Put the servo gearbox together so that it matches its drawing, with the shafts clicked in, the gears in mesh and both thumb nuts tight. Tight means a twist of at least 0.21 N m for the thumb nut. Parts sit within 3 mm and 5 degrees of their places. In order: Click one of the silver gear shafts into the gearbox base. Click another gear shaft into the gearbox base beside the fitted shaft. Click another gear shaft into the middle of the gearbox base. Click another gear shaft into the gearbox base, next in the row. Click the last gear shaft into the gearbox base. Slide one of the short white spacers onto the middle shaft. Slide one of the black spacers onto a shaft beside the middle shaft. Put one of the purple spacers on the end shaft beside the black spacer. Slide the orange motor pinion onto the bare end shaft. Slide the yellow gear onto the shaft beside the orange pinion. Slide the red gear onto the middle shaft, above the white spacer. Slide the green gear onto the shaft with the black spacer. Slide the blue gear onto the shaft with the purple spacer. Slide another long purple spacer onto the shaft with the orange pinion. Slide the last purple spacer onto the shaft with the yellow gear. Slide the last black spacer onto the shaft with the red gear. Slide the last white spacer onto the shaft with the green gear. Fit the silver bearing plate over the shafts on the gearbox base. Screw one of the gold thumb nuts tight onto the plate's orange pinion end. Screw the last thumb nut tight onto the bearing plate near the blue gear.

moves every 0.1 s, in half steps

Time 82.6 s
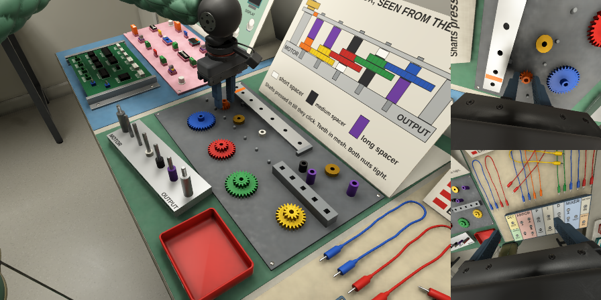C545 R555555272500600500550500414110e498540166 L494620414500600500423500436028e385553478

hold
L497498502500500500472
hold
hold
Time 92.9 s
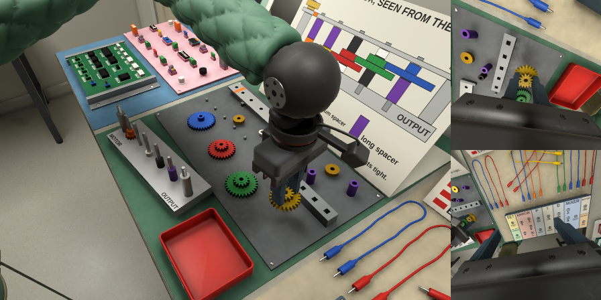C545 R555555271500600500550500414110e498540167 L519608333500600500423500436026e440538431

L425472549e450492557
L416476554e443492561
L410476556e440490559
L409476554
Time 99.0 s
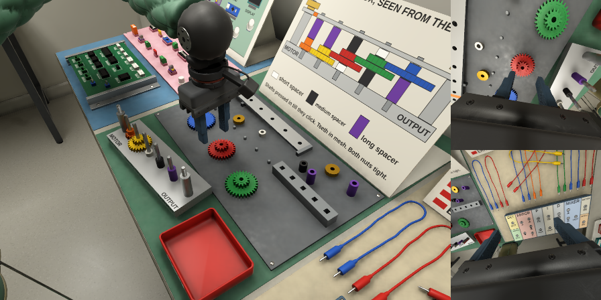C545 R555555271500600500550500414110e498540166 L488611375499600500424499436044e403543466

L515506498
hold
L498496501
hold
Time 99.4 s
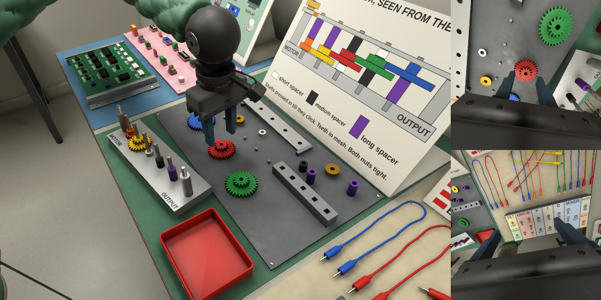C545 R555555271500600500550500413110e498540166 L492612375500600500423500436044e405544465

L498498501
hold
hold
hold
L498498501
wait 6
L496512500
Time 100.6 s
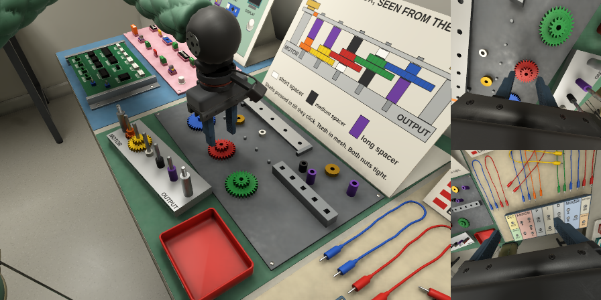C545 R555555271500600500550500413110e498540166 L492613375500600500423500436044e405544465

L496528500
L498532501
L498524501e512516497
L497512499e511508496
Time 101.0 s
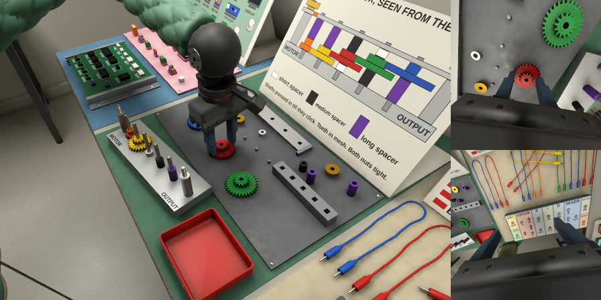C545 R555555272500600500550500413110e498540166 L492619375500600500423500436044e406547466

L496502500e510506494
hold
L498498501500500500460
L498496501500500500460
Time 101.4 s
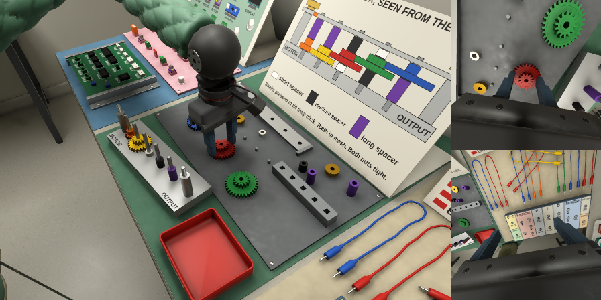C545 R555555271500600500550500413110e498540166 L492620375500600500423500436042e406547466

L497498499500500500460
L497496499500500500469
hold
hold
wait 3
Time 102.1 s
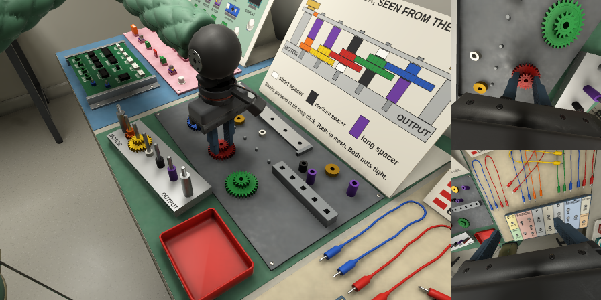C545 R555555271500600500550500413110e498540166 L492620375500600501423500436029e406547465

L497480502
L494462501
L483450499
L465446495e483478503
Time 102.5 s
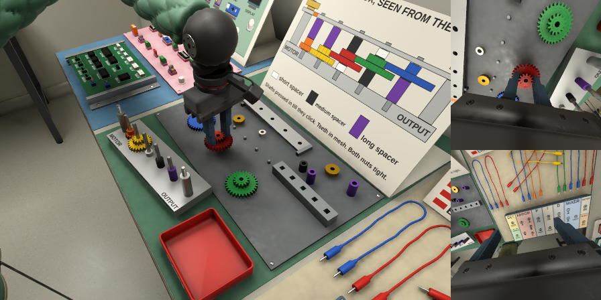C545 R555555271500600500550500414110e498540166 L490612374500600501423500436029e404544466

L442444492e470472508
L422446490e462476513
L411450490e456480517
L411456490e456484517
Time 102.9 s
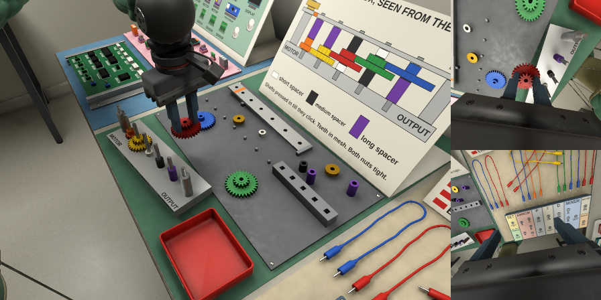C545 R555554271500600500550500413110e498540166 L473601372501600501423501436029e394537469

L410470488e458488516
L410482488e460492515
L430490492e469496511
L452494494e483502507
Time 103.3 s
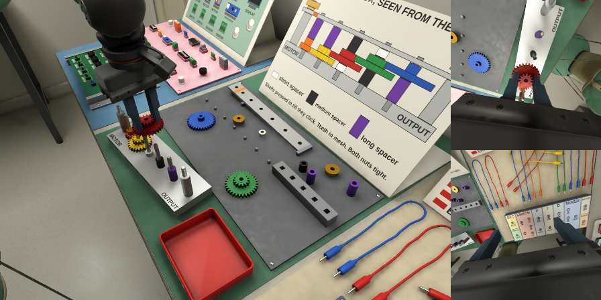C545 R555555271500600500550500413110e498540166 L456597370500600501423501436029e384534472

L476498495
hold
hold
L497498502
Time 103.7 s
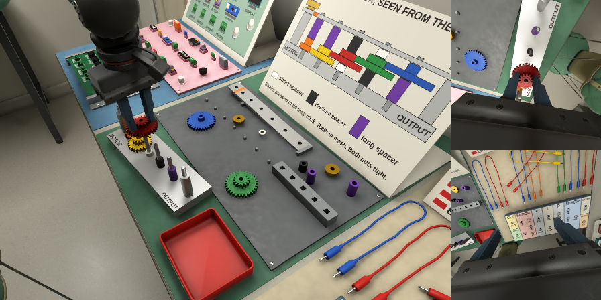C545 R555555271500600500550500413110e498540167 L455598370500600501423500436029e383534472

hold
hold
hold
L496496500
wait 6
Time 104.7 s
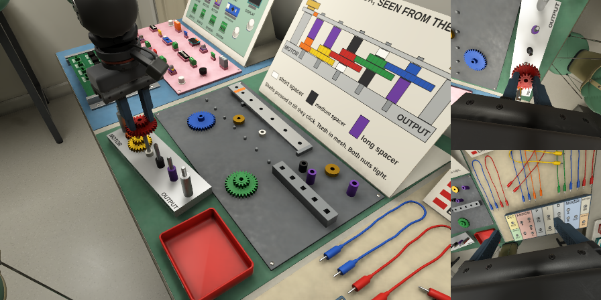C545 R555555271500600500550500413110e498540166 L455597370500600501423500436029e383534473

L498506501500504500500
L498514501500506500500
L496516500
L496516500499502498500
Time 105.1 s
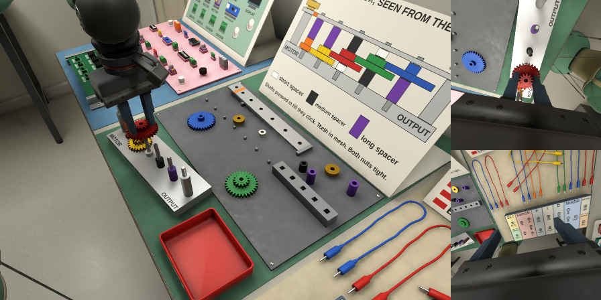C545 R555555271500600500550500413110e498540166 L454600370499600501422500438029e383536473

L498522501
L498532501
L497540502
L496542500e514520501
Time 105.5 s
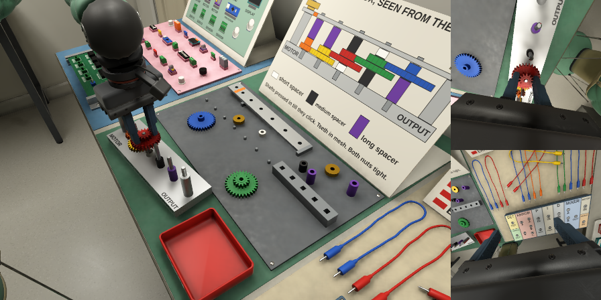C545 R555555271500600500550500413110e498540166 L455607370500600500421500438029e385540474

L497534502
L497522502
hold
L497500502
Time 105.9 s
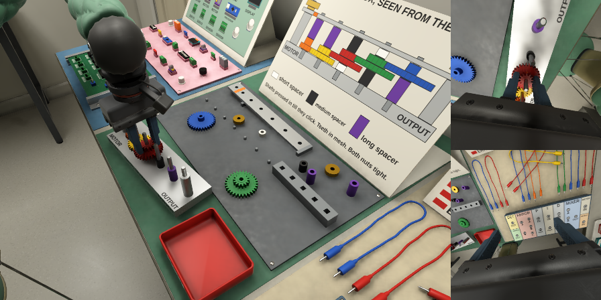C545 R555555271500600500550500413110e498540166 L455613370500600500421500439029e386542474

hold
hold
L497498502501500502515
hold
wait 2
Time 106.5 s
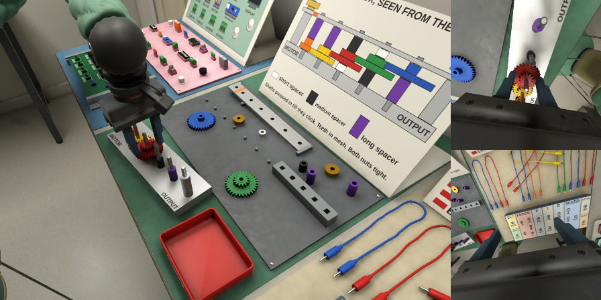C545 R555555271500600500550500414110e498540167 L454613370499600500421500438044e386542474

L497490499
L497478499
L497464499
L497450499
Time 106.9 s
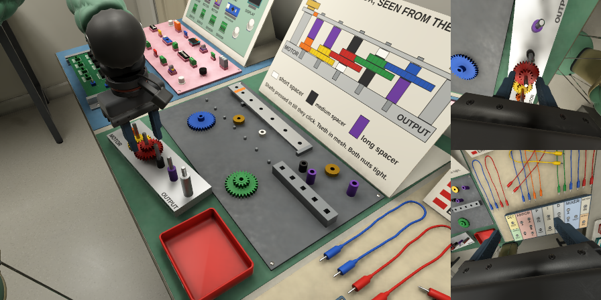C545 R555555271500600500550500413110e498540166 L454609370499600500421500438044e385540474

L505448497
L519456493e515478486
L543472482
L568488469500498500500
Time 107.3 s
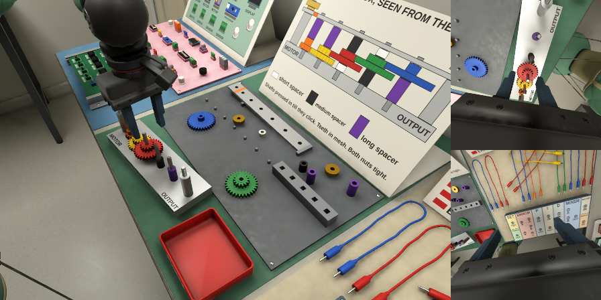C545 R555554271500600500550500413110e498540166 L460600368499600500421500439044e388535471

L585498463
L593504461499498498500e586500454
L589512461
L589520461501498497500
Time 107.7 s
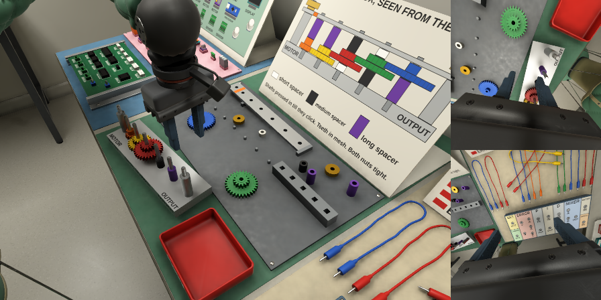C545 R555555271500600500550500414110e498540167 L480601359499600500422499437044e406535461

L585534463
L580542467499498498500e576528452
L568540474
L551530479
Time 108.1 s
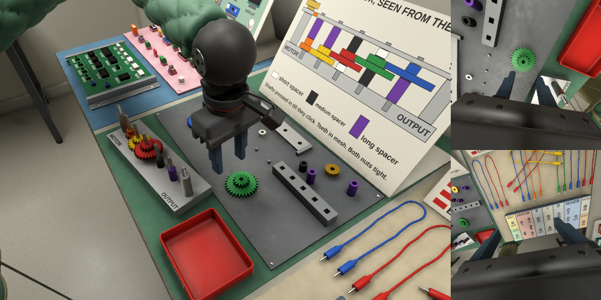C545 R555555271500600500550500414110e498540167 L498610352499600500423499436044e421539451

L526516489
L509506495
hold
L497498502
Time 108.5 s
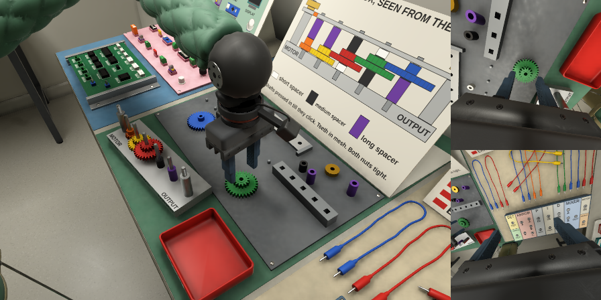C545 R555555271500600500550500414110e498540167 L501613350500600500423500436044e425541449

hold
hold
hold
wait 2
L497512499
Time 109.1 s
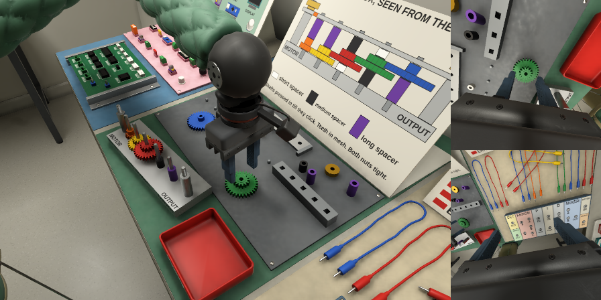C545 R555555271500600500550500413110e498540167 L501613350500600500423500436044e425541449

L497526499
L498530501
L498526501
L497514499
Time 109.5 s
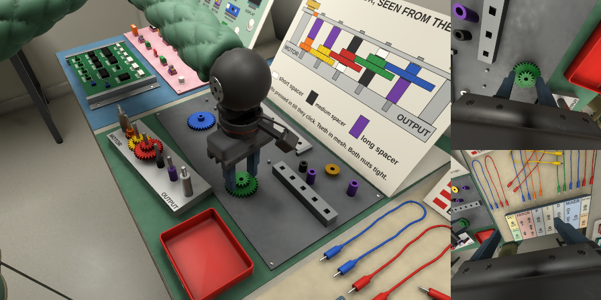C545 R555555271500600500550500413110e498540167 L501619350500600500423500436044e426545450

Le509502492
hold
L498496501500500500460
L498498501500500500460
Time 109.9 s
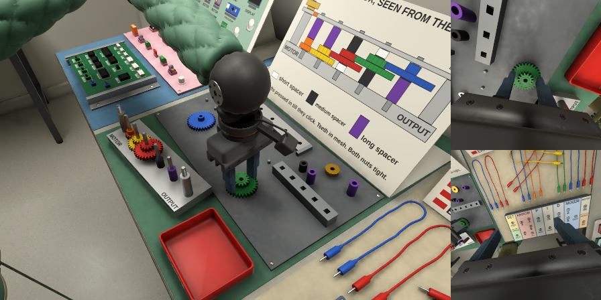C545 R555555271500600500550500413110e498540166 L501620350500600500423500436035e426544449

L498498501500500500465
hold
hold
hold
L497480502
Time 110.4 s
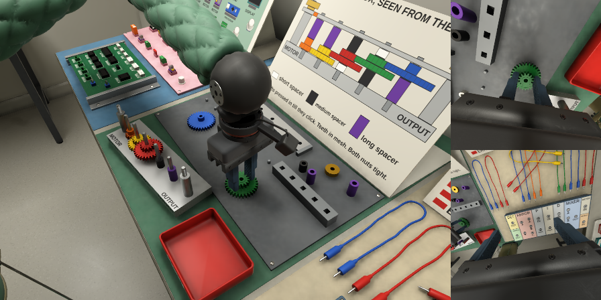C545 R555555271500600500550500413110e498540167 L502620350500600500423500436030e426544449

L494460501
L480442505
L461434509
L440430517e459468522
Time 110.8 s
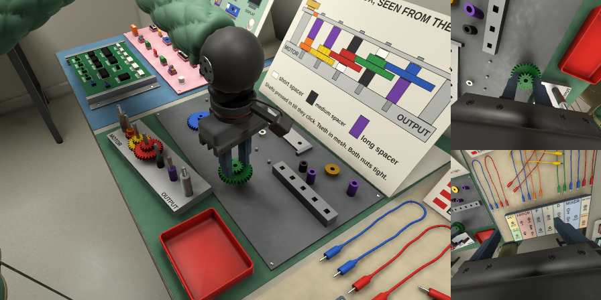C545 R555555271500600500550500414110e498540167 L498609351500600500423500436030e421539451

L426432520e450466525
L427438522
L437450519
L444470515
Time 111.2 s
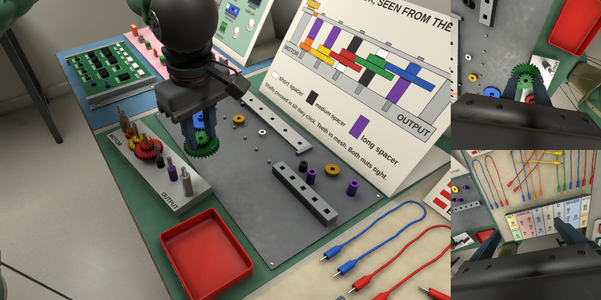C545 R555554271500600500550500413110e498540167 L483596355500600500423500436030e409532458

L445492514
L432504519e461504528
L417508524
L424508522
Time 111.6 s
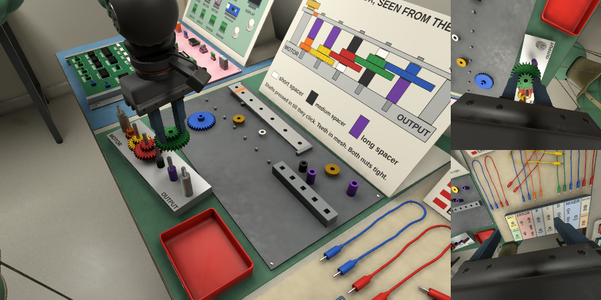C545 R555555271500600500550500414110e498540167 L468596359500600500423500436030e398532464

L446506515
L475502508
hold
hold
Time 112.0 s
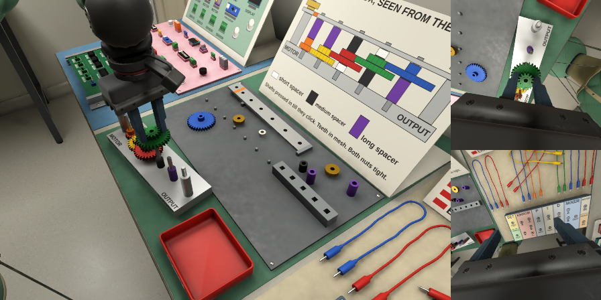C545 R555555271500600500550500413110e498540166 L462597361500600500423500436030e394533467

L497496499
hold
hold
hold
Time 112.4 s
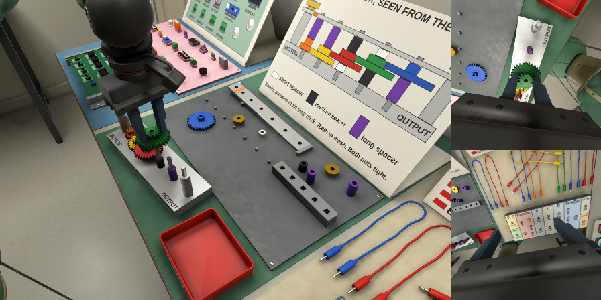C545 R555555271500600500550500414110e498540166 L461597361500600500423500436030e394533467

hold
hold
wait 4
L498502501500494500500
L498508501500488500500
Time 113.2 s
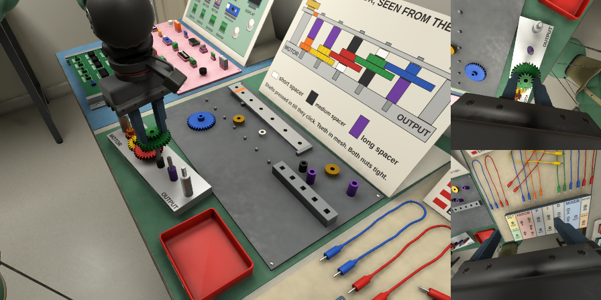C545 R555555271500600500550500413110e498540166 L462598361500600500425500434030e394533467

L497510499500488500500
L497510499500492500500
L497514502
L497520502500498500500e509510499
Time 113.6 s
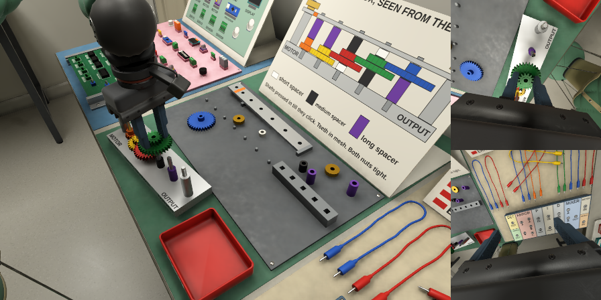C545 R555555271500600500550500413110e498540166 L462602361499600500428500430030e395534467

L496532500
L497540499
L498536501
L498524501
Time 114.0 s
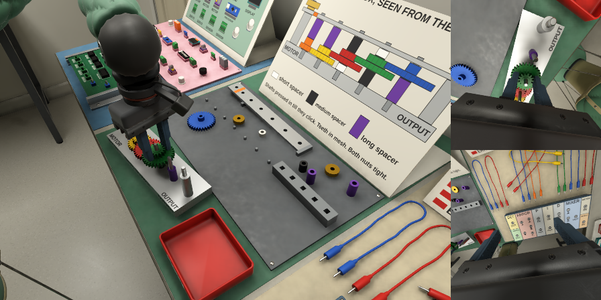C545 R555555271500600500550500413110e498540166 L462609361499600500429499430030e397537468

hold
L496502500
hold
hold
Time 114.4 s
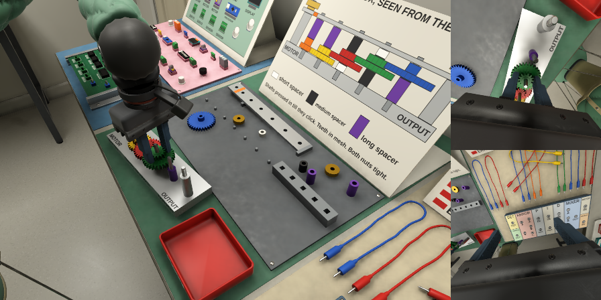C545 R555555271500600500550500413110e498540166 L462610361500600500429500430030e397538468

L498498501500500500514
hold
hold
hold
L497492499
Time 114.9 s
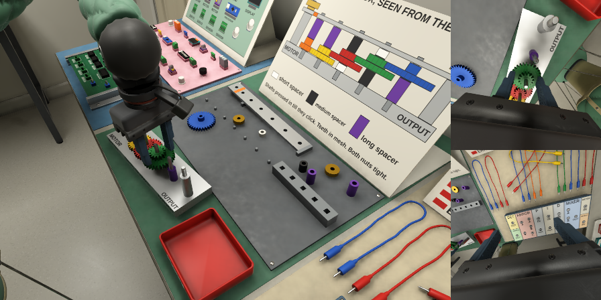C545 R555555271500600500550500413110e498540166 L462610361500600500429500430044e397538468

L497470499
L498448504e491478496
L503448517
L512462532500502500485
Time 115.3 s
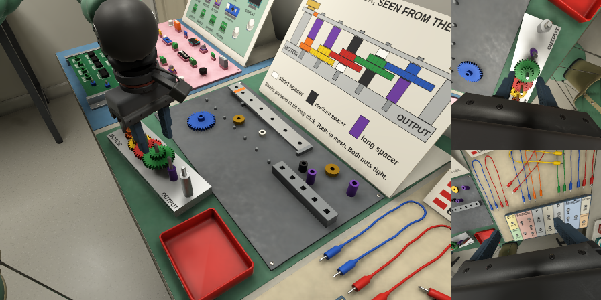C545 R555555271500600500550500414110e498540166 L462602363500600500429500430044e394534468

L526486559500504500500
L536506584500506500500e470534527
L543524596500506500500e470538527
L542534594502506499500e477538523
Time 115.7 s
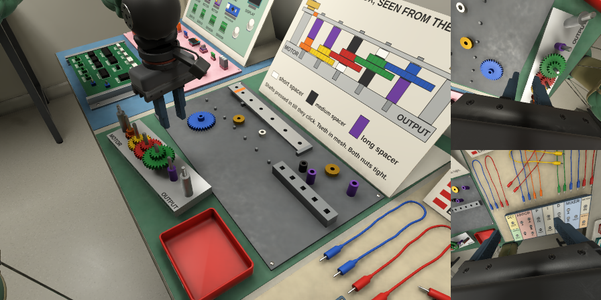C545 R555555272500600500550500413110e498540167 L470603379499600500426499433029e386539473

L540536590502506499500e481544523
L539538586502506499500e486544520
L530532570e491532512
L518518545e497520506
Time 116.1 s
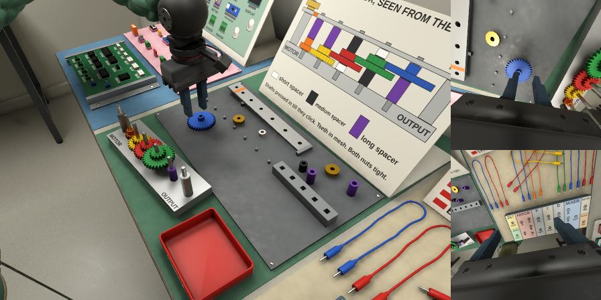C545 R555555271500600500550500413110e498540166 L478611397499600500424499436029e382547477

L509506523501502497500e502514503
Le505508501
L497498499500500500500
hold
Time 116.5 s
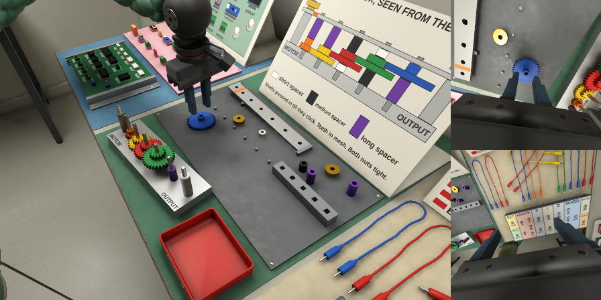C545 R555555271500600500550500413110e498540166 L480612400500600500423500436029e381548478

hold
hold
hold
hold
L497512499
